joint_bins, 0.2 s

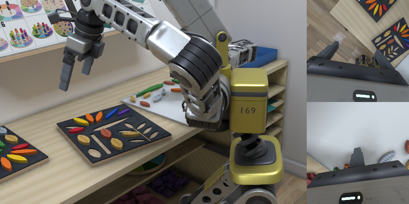R joints 103 117 -97 131 -91 98 -114, 218 -444 56, 0 0 -100, 78 63 0, 0. L joints 7 131 30 100 -49 89 -156, 365 319 386, 41 -2 -91, -5 -100 0, 110. Torso joints 283. Base. Camera -46 1120 668, 24 -89 -38, -97 -23 -7

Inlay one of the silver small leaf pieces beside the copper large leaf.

134 118 128 115 129 133 135 86 129 127 127 131 127 127 129 255 131 128 128 128
